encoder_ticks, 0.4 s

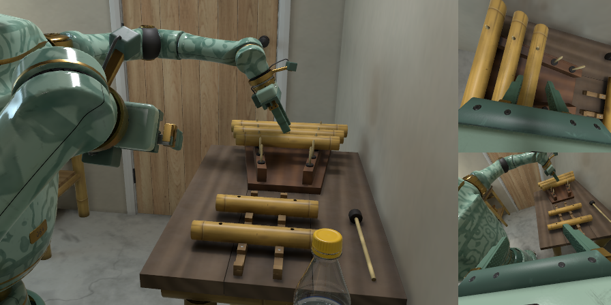R joints 55 49 -14 118 -91 102 -60, 417 -162 1101, -7 90 -44, 100 3 -9, 110. L joints 105 71 -98 85 -115 68 -1, 607 484 929, 48 0 -88, 0 -100 0, 46. Torso joints 251. Base. Camera 622 -696 1287, -13 93 -35, 99 14 0
2675,2602,1891,3386,1013,3207,1362,110,3245,2854,931,3020,738,2817,2035,46,251,0,0,2048

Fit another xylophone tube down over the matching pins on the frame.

2677,2602,1891,3386,1013,3208,1364,110,3289,2811,932,3166,639,2919,2196,49,251,0,0,2048
